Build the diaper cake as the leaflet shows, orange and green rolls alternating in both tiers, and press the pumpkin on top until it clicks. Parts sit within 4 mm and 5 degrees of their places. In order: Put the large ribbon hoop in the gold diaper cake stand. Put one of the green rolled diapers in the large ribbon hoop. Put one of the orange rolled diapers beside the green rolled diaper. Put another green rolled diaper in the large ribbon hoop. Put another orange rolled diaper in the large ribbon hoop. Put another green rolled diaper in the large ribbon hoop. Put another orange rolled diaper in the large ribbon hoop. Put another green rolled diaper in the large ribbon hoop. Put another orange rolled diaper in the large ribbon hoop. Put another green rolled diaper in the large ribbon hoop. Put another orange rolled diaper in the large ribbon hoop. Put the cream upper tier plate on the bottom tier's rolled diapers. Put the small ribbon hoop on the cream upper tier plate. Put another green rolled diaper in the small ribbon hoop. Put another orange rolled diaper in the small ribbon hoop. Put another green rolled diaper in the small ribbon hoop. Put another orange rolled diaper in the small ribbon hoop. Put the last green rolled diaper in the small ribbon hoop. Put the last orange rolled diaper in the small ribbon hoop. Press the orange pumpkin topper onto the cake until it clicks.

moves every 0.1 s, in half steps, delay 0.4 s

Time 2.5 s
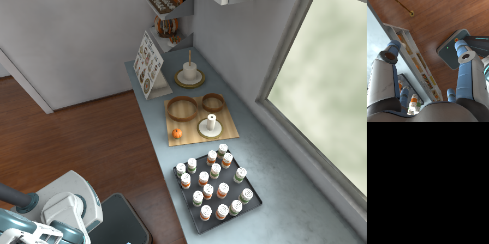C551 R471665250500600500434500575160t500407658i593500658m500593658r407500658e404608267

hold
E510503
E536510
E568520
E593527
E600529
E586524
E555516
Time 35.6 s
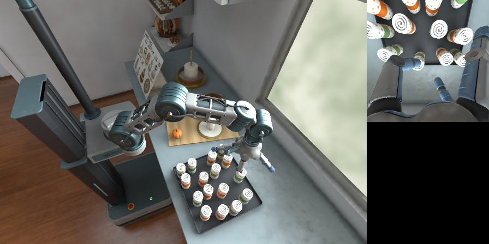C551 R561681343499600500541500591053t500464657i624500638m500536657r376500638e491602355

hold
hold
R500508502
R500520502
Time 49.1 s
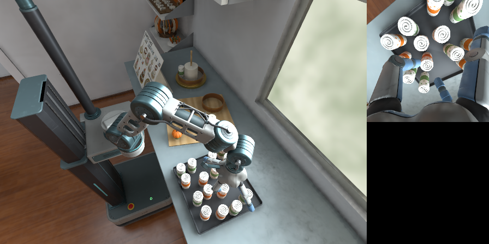C551 R540681320500600500580500560053t500464657i624500639m500536657r376500638e477593346

R500508500
R500520502
R498536502
R498544502t500506500m500494500
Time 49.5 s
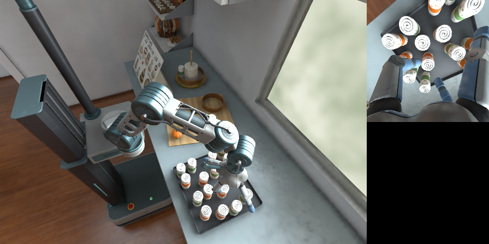C551 R540681320500600500580500559053t500464657i624500639m500536657r376500638e477593346

R500538500t500502500m500498500
R500528500t500502499i499500501m500497499r501500501
R500514500t500505500i500500499m500495500r500500499
Rt500505500
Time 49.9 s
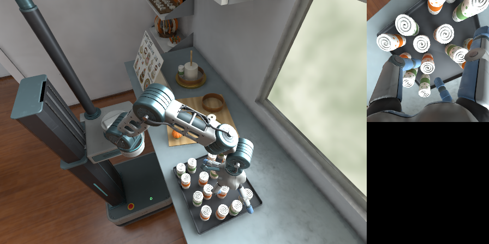C551 R540687320500600500580500559053t500464657i624500639m500536657r376500638e478594346

Ri501500499r499500499
Rt500500501
Rt500501499i500500501m500498499r500500501
R500492500t500502499i496500503r504500504
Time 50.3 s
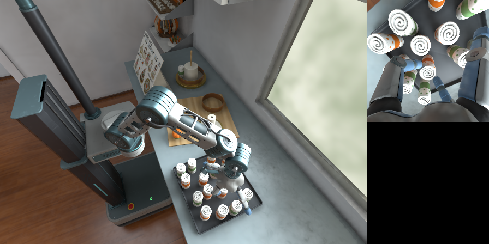C551 R540692320500600500580500559042t500470657i623500639m500531657r377500639e480596345

R500478500t500503499i495500504m500497499r505500504
R500454500r503500502
R500424500i498500502r502500501
R500404500r502500502
